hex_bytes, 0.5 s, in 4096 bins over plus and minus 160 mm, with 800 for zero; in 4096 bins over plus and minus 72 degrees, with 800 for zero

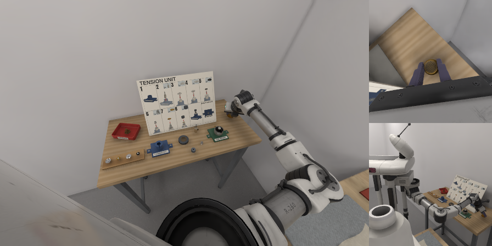R 295 508 591, 12 83 55, 97 0 -22, 32. Base. Head 21 45. Camera 554, 0 71 70, 100 0 0

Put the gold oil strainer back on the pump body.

5275C73E08BA7F76D4FF2800800800800800
